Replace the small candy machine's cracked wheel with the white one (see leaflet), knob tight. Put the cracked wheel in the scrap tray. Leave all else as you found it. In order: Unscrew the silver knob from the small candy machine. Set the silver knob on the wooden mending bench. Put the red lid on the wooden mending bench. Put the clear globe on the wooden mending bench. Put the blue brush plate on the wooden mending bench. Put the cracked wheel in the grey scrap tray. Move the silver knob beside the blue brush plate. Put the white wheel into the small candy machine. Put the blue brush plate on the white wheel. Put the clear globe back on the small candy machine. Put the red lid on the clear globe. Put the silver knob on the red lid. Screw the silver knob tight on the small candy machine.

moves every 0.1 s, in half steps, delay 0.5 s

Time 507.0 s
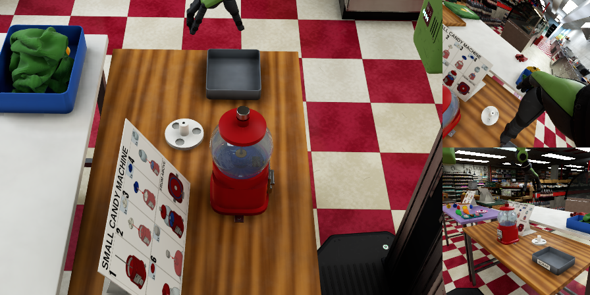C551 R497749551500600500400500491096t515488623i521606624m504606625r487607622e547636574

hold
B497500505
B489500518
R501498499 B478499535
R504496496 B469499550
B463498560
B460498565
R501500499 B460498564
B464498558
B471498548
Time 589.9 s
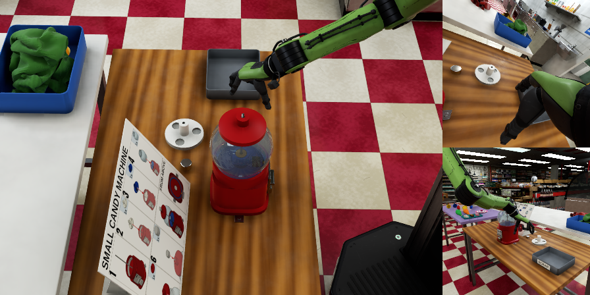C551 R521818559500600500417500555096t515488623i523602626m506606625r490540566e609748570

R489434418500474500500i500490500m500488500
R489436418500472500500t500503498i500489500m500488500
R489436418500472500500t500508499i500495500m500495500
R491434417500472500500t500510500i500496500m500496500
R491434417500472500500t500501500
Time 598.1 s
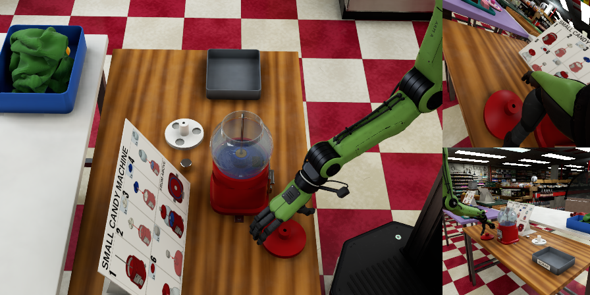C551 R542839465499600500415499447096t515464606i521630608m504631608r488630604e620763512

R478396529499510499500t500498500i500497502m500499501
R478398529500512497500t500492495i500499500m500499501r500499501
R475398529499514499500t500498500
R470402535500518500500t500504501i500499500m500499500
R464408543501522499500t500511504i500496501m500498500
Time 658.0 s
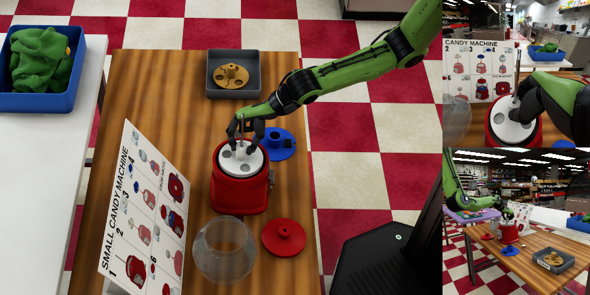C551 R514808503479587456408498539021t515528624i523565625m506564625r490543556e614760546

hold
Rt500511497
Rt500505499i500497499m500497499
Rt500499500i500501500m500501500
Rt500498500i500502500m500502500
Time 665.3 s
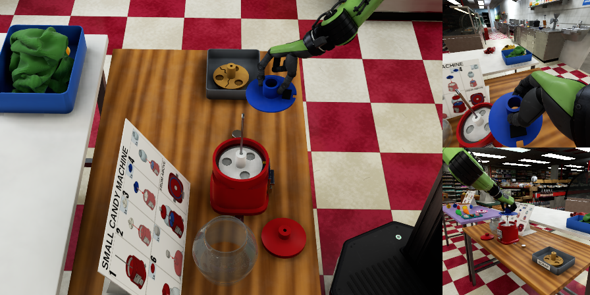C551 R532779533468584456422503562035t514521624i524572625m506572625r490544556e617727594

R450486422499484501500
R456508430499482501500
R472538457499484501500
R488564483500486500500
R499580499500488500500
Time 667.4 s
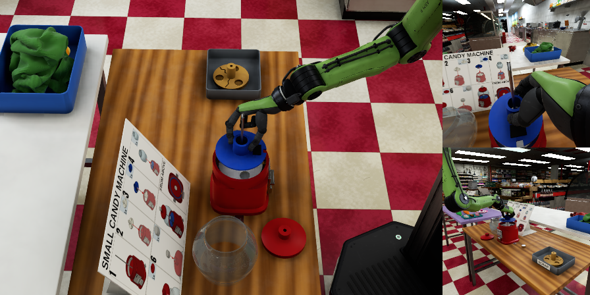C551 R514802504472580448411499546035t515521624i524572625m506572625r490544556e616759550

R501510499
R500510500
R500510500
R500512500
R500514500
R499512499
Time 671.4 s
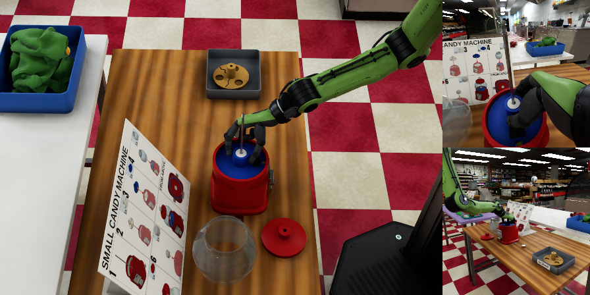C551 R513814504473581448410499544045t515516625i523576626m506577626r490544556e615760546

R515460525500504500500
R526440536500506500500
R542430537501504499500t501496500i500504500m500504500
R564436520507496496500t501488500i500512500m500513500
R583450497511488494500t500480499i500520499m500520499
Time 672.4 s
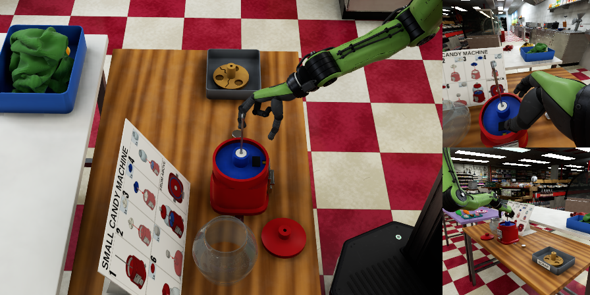C551 R526797512475583451410499544071t515504625i523590626m506590626r490540566e623755561

R513492391513468493500
R493496388510468493500
R482498394510466493500
R476500403510464496500
R474502414510464498500
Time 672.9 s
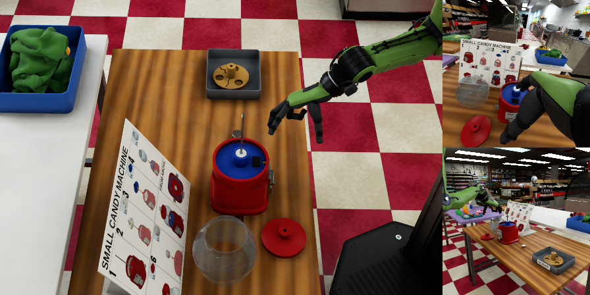C551 R547790498490591459402499522096t515488623i524606624m506606625r490540566e637757556

R468506426511466503500
R462510433513466504500
R450514436513468507500
R441518441513470507500
R435522452516472510500
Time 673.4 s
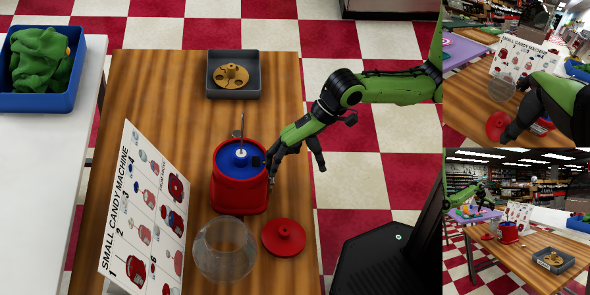C551 R544790471506595469401503490096t515488623i524606624m506606625r490540566e631763521

R430526464514474514500
R420532471513480512500
R413536475513486510500
R412540480512488508500
R423544482509492508500
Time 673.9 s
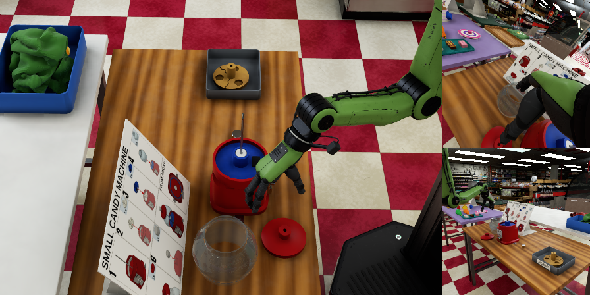C551 R531794454509598484408502460096t515488623i524606624m506606625r490540566e614760505

R453542491506496506500
R480534500
R494518503
R499504501
hold
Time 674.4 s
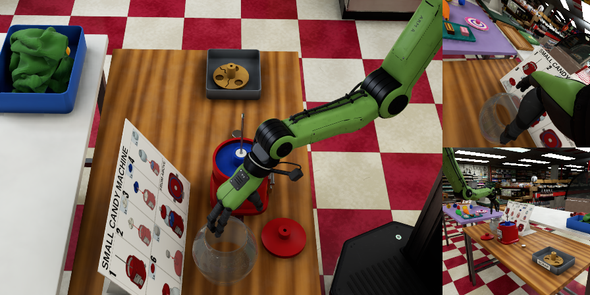C551 R508804446502600498416501446096t515488623i524606624m506606625r490540566e592752498

hold
hold
hold
hold
hold
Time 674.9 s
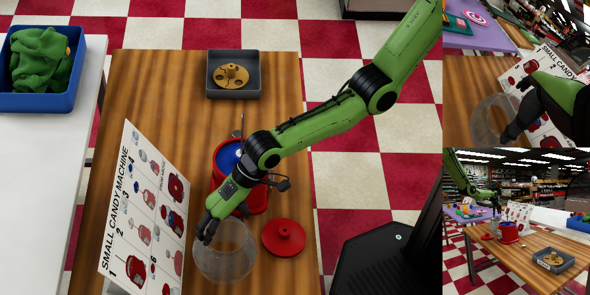C551 R504809446500600500417500445096t515488623i524606624m506606625r490540566e584747496

Rt500496499i500506498m500503499r500500503
Rt500487494i499514492m499510494r499504521
Rt500481489i498519487m498516490r497534545
Rt500482487i498517487m498518487r496571541
Rt498488489i499514487m499515488r497585515
Rt500494493i499506494r500559494
hold
Ri500499500r501507495
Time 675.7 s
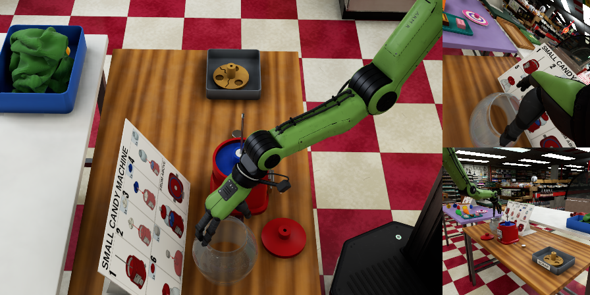C551 R503809446500600500417500445096t515483621i523613621m506610623r490539572e585747496

R500506500t500504504i500492506m500494505r501495505
R501526499t500512509i500486510m500488510r501489509
R501540499t500512510i500487510m500488510r500489509
R500542500t500510507m500489508r500495504
R499534501499502501500t500506504i500496503m499495504r500496503
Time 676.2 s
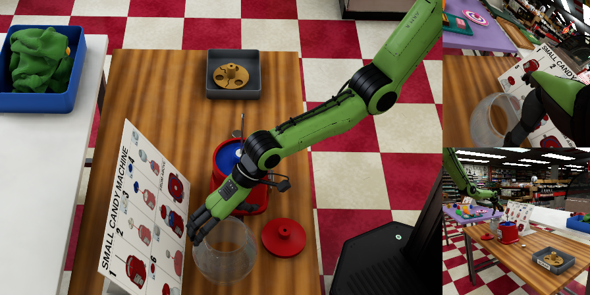C551 R503809446500600500417500445096t515464607i521630607m504630608r487628606e585747496

R500518500t500504502m499497502r500496503
R500506500500500500500t500497498i500497501m500499500
Rt500492495i500499500m500499500r500499501
Rt500499499
Rt500510506i500495504m500494504r500494503
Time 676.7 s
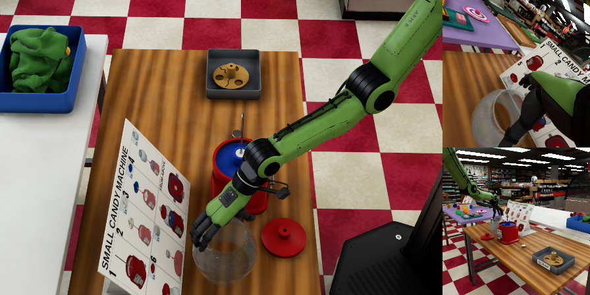C551 R504817446500600500417501445096t515476617i521616618m505618619r487619614e582746496

Ri500491506m500489505r500487505
Rt500509505i500488506m500488504r500487504
Rt500509503i500486503m500488502r500490502
Rt500503501i500490501m500489500r500494500
Rt500511503i500498500m500499500r500497500
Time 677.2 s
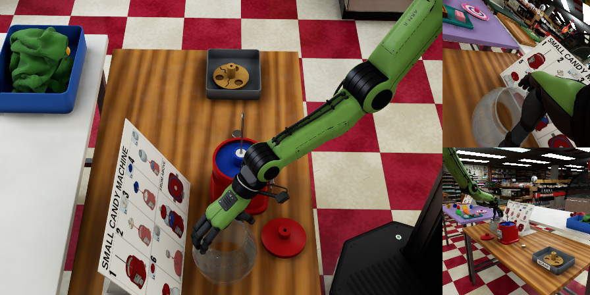C551 R503819446500600500416500445096t515474615i521613619m504614620r488615617e581745495

Rt500522505i500497502m500499501
Rt500532506i500492503m500497501
Rt500527505i499487504m500492501r500496501
Rt500528504i499480503m500486500
Rt500527504
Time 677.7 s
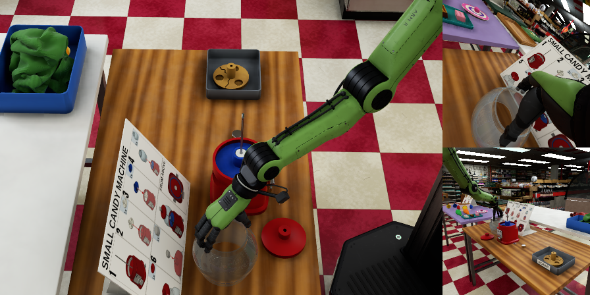C551 R503819446500600500416500445096t515485622i521601625m504601625r488601622e581745495

Rm501488500
Rt500530505i499483503m501490500r501498500
R504496501
R501476501
R500448503
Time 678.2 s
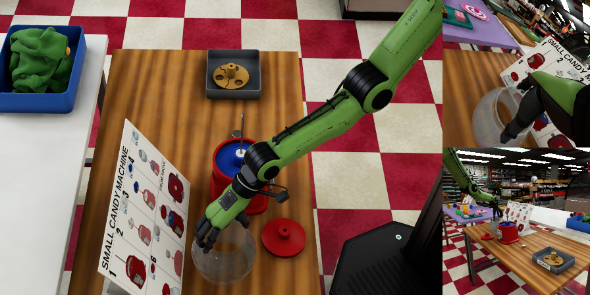C551 R503819446500600500416500445096t515488623i521604625m504602626r487599622e581745495

R500418508
R503402517
R505396524500502500500
R505396530500504500500
R504396531500506500500
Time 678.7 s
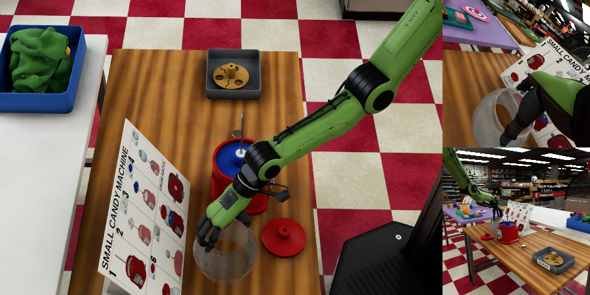C551 R504818445500600500416500445096t515486622i522601626m504600626r488597622e583746496

R502396532501506499500t502532506i498486502m501492500
R502394532501506499500
R504394531500508500500
R504396531500510500500
R504394534501510499500
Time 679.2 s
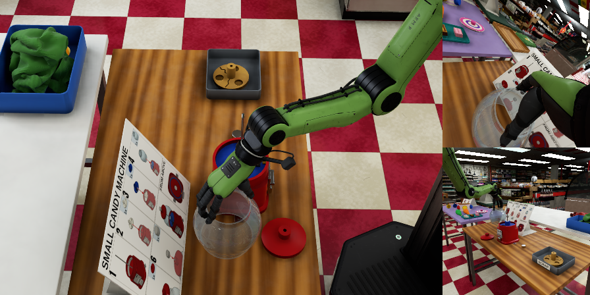C551 R505791450500600499415499447096t514485622i522601626m504600626r488597622e588751499

R504396537501512499500
R505400544499516499500
R507410556500520500500
R510420570499526501500
R513438585499532504500
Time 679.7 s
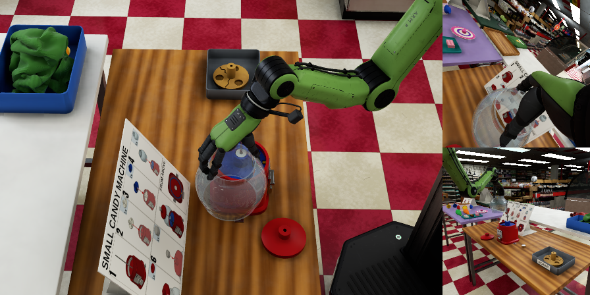C551 R506763459500600499412499453096t515485622i521601626m504600626r488597622e584749501

R515456594499534507500
R517472599502532513500
R515492594502532513500
R512524583502532504500
R507554565501528493500
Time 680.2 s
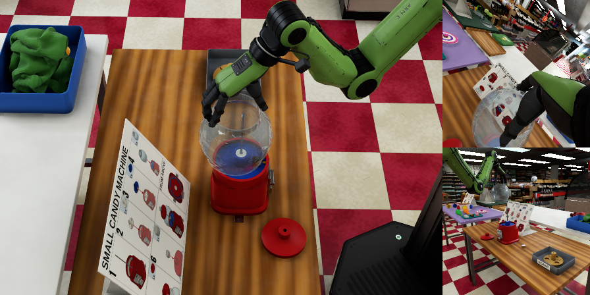C551 R508738473499600499405499468096t515485622i521601626m504600626r488597622e574744506

R502578535500520486500
R497590511500512486500
R499594501500502492500
R500592500500496497500
R503584500500494500500
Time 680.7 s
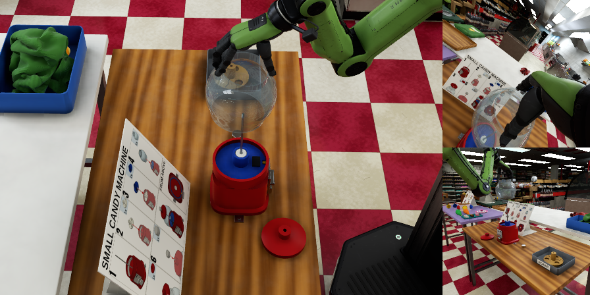C551 R512734497491600500400491499096t515485622i521601626m504600626r488597622e575747527

R503576500500494500500
R500572500500494500500
R499568499499494501500
R501556499499494501500
R503538500500496500500
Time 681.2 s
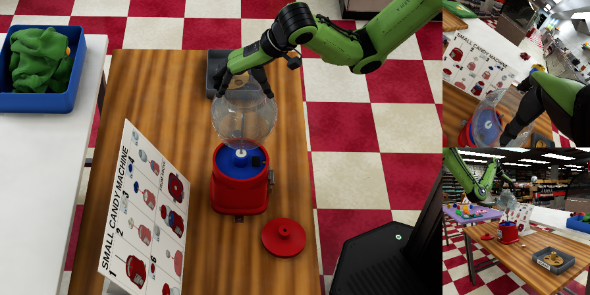C551 R513759502500600500400500507096t515485622i521601626m504600626r488597622e587753534

hold
R500502500
hold
hold
R501500499500498500500
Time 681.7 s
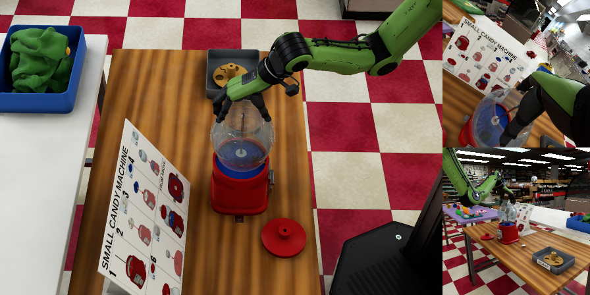C551 R513778502500600500400500502096t515485622i521601626m504600626r488597622e597757537

R500504497
R498508496500498500500
R500508494500496500500i497487502m502492500r500498500
R500508494
R498508496500498500500
R498508496
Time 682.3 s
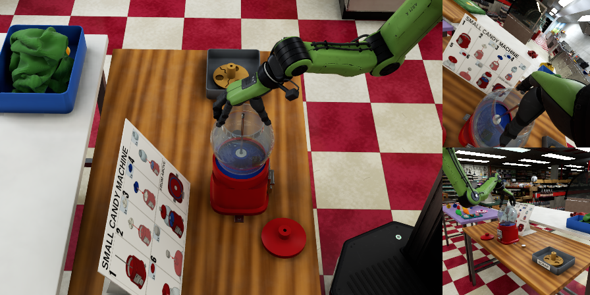C551 R513781502500600500400500500096t515485622i521601626m504600626r488597622e598758537

R500508497500498500500
R500510500
R500510500
R500508500
hold
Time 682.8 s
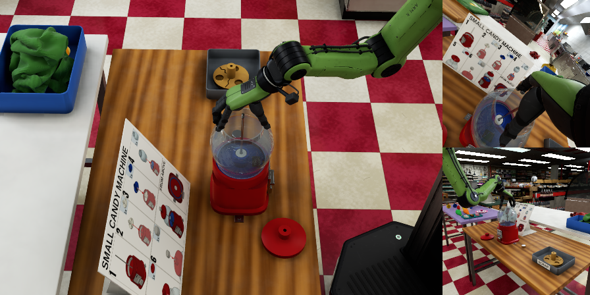C551 R512783501500600500400500498096t515485622i521601626m504600626r487596622e598758536

R503504500500498500500t500532506i499487502
hold
hold
hold
R499498499500500500500
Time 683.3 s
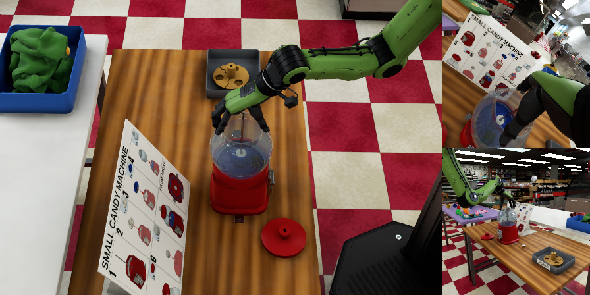C551 R512786501500600500400500497096t515485622i520601625m504600626r487596622e599758536

hold
R500500500
hold
R500498500
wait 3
R500500500t500526505i499490502m501494500
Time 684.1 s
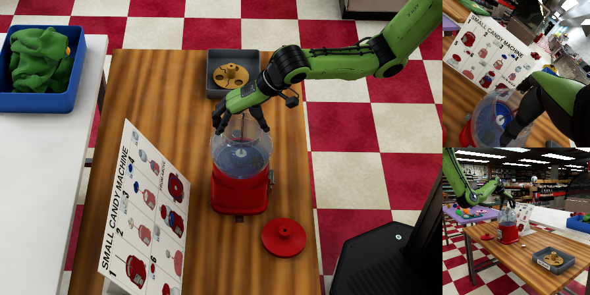C551 R512786501499600500400499497096t515485622i521601626m504600626r487597622e599758536

Rt500509503i499497501m500498500r500499500
Rt500499500i500501500m500501500r500501500
Rt500498499i500502499m500502500r500502500
Rt500498499i500504499m500503500r500504500
Rt500497498i500505498m500504500r500505500
Ri500509496m500508498r500512498
Rt500501500i500507497
Rm500505498r500507498
hold
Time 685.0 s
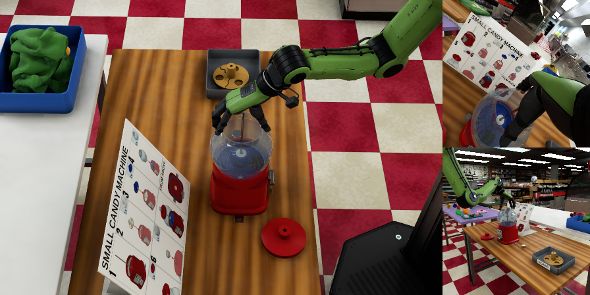C551 R512786501499600500400499497096t514483621i521602625m504601626r487598622e599758536

Rt501502501
hold
hold
hold
hold
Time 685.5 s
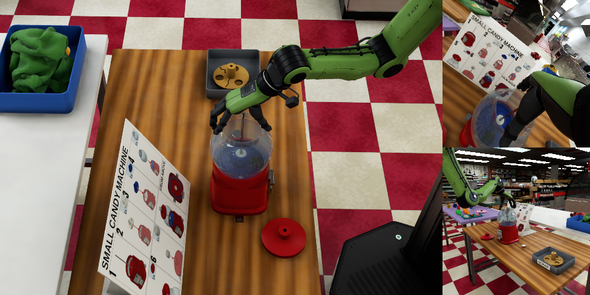C551 R512786501499600500400499497096t514482620i521606624m504610623r487610620e599758536

hold
R500498500t500498499i500506497m500502499r500502499
R500488500500502500500t500496497i500508495m500504497r500504497
R501472499i500508496
R500450497500504500500i501507496
R499434499501506499500i501505497m500501500
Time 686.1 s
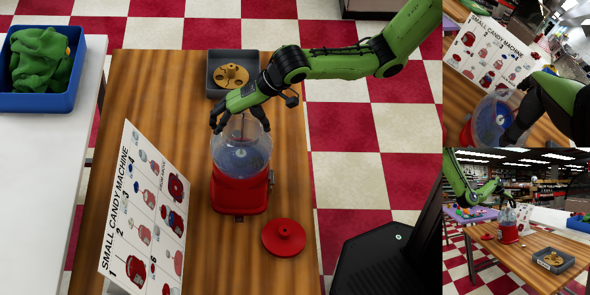C551 R512786501499600500400499497096t515484621i521606624m504610623r487611620e599758536

R500430500501506499500i501504497
R500434500500506500500i500504497
R500448500i500504497
R501466499500504500500i500504497
R501484499i500504497
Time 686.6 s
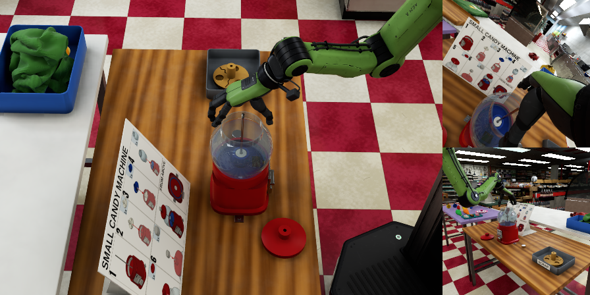C551 R512780501499600500400499498096t515480618i521610622m504614620r487614617e597758536

R500494500i500504497
Ri500504497
Ri500504497
Ri500505497
Rt500501501i501503498r500499501
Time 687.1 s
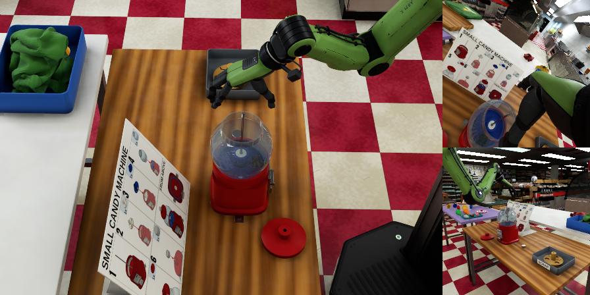C551 R512764500499600500400499503096t516480618i521610622m504615621r487615617e590755534

Rt500503502i502500499m501498501r500480504
Rt500505504i503497501m502495503r501446494
Rt500507504i502497502m502493504r502430464
Rm501494504r503449448
Rm501496502r502480458
hold
Rr500500494
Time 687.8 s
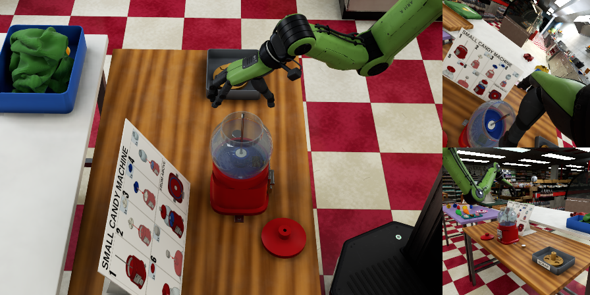C551 R512764501499600500400499504096t515481619i522608623m504614621r487602620e589755534

hold
hold
R511508486500492500500t499509502i500492502m500496500
R523518470500484500500t499516502i500483502m500488500
R537528455500476500500t500515501
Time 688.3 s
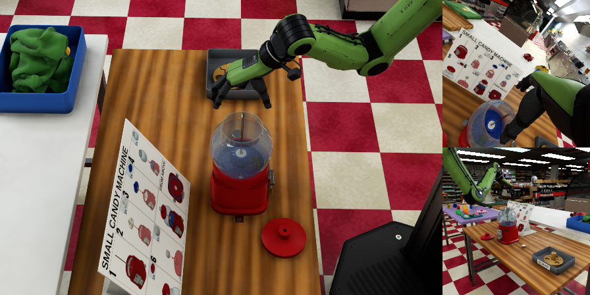C551 R512764501499600500400499504096t516488623i523606624m507606625r490540568e590755534

R548536444500468500500t500510500i500490500m500489500
R552548439501466499500t500508499i500491499m500488500
R552560436500466500500t500511500i500491500m500488500
R548572441499468499500t500505500i500496500m500488500
R544580445499472499500t500504500i500495500m500495500
R537586452500478500500t500503500m500496500
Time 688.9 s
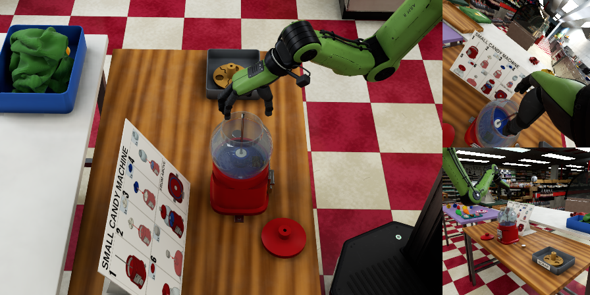C551 R517767495499600500400499492077t515502625i523591626m507596625r490540566e595757531

R532592461500482500500
R527596468499486501500t500504499i500498499m500496499
R525600471499488501500t500501500i501500500m500499500
R523600473500490500500
R522598474500492500500
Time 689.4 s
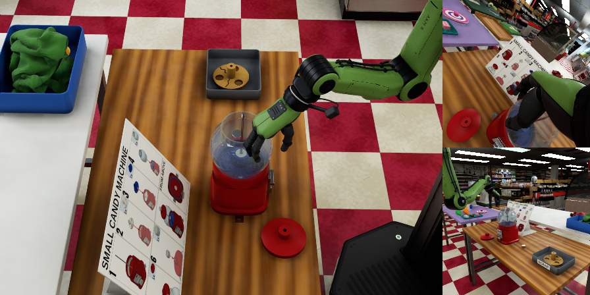C551 R530785479500600500407500462054t515512625i523581626m507580626r490540566e612762521

R521594475499494501500
R518588478499494501500
R512572484500496500500
R508556488
R506548494
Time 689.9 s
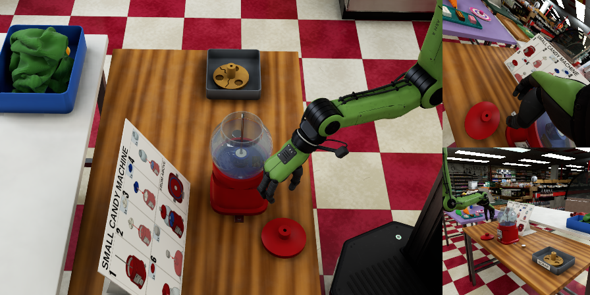C551 R537812470500600500414500450047t515516624i524578625m506578625r490540566e623763516

R503546497
R500542500
R500534500
R500520500
hold
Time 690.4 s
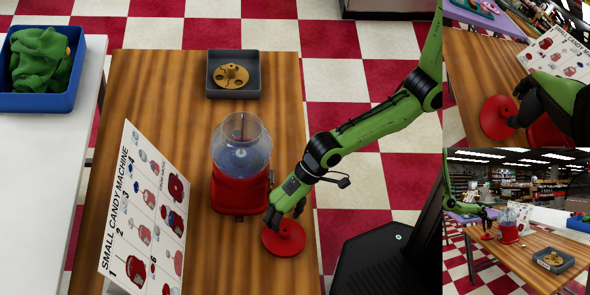C551 R541834465500600500416500446048t515515625i524579625m507578626r490540566e622763513

hold
hold
Rt500504500i500496500m500495500
Rt500512500i500488500m500488500
Rt500512500i500488500m500487500
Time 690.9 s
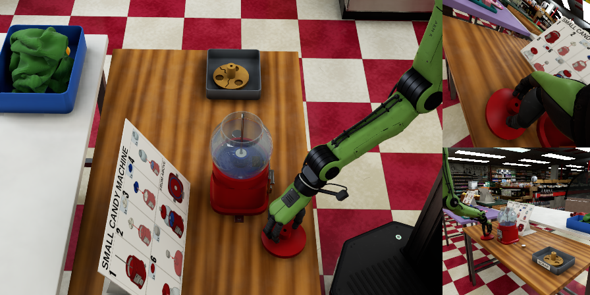C551 R542844465500600500416500446048t515515625i524579625m507578626r490540566e618762511

Rt500511500i499487500m500487500
Rt500511500m500499500
Rt500505498i499499499m500497498
Rt501512496i499498498m499495497r500500497
Rt501515494i499494497m499492496
Rt501510498i500495499m500494498r500500497
